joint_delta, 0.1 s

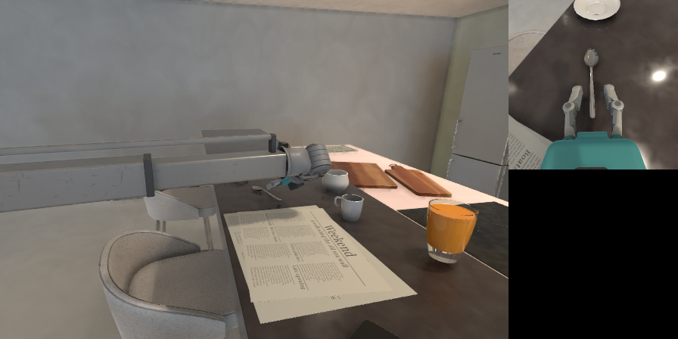R joints -61 294 294 52 -106 -102, 410 962 41, -80 13 -59, 16 99 1, 32. Torso joints 746. Camera 933 260 339, -63 73 -27, 75 66 1

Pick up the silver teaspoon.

R496498498454513492500
